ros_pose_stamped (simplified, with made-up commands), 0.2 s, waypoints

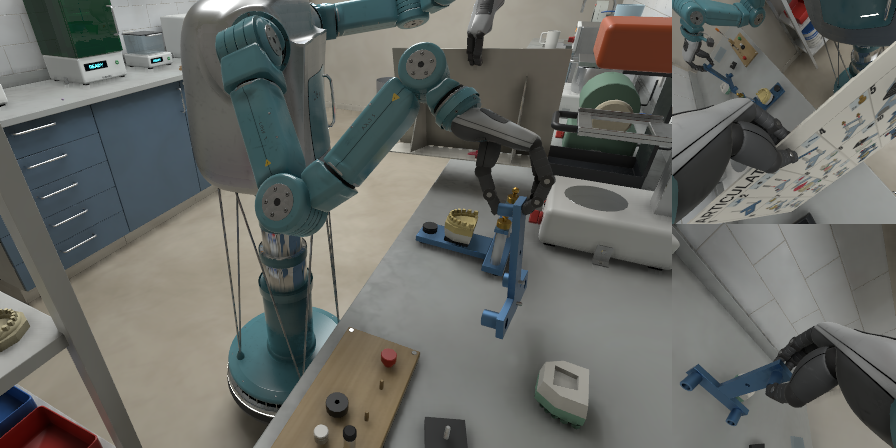R 479 -476 1130, 17 -37 -91, 86 -39 32, 25, tips 15 25 124, 24 64 125, 6 65 125. L 501 114 1221, 15 32 -94, 28 90 35, 0, tips 15 -39 124, 24 -51 125, 7 -51 125. Base. Camera 310 -999 1399, -12 85 -52, 99 14 -1
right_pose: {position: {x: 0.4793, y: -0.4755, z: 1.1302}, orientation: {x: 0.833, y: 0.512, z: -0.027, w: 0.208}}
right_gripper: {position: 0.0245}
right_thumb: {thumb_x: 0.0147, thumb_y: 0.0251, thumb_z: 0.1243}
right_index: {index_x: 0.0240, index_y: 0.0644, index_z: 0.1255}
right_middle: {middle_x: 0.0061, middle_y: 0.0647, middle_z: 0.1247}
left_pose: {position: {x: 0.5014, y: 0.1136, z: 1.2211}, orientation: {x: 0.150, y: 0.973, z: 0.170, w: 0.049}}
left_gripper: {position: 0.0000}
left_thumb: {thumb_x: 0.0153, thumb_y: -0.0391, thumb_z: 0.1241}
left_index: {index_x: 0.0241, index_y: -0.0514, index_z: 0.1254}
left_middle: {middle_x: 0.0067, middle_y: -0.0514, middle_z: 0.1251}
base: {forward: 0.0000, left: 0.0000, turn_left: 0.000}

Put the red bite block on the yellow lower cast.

right_pose: {position: {x: 0.4793, y: -0.4755, z: 1.1282}, orientation: {x: 0.833, y: 0.512, z: -0.026, w: 0.208}}
right_gripper: {position: 0.0093}
right_thumb: {thumb_x: 0.0178, thumb_y: 0.0535, thumb_z: 0.1152}
right_index: {index_x: 0.0217, index_y: 0.0524, index_z: 0.1215}
right_middle: {middle_x: 0.0054, middle_y: 0.0506, middle_z: 0.1177}
left_pose: {position: {x: 0.5011, y: 0.1128, z: 1.2202}, orientation: {x: 0.150, y: 0.972, z: 0.175, w: 0.050}}
left_thumb: {thumb_x: 0.0187, thumb_y: -0.0640, thumb_z: 0.1130}
left_index: {index_x: 0.0207, index_y: -0.0399, index_z: 0.1203}
left_middle: {middle_x: 0.0053, middle_y: -0.0410, middle_z: 0.1196}
base: {forward: -0.0001, left: 0.0000, turn_left: 0.000}
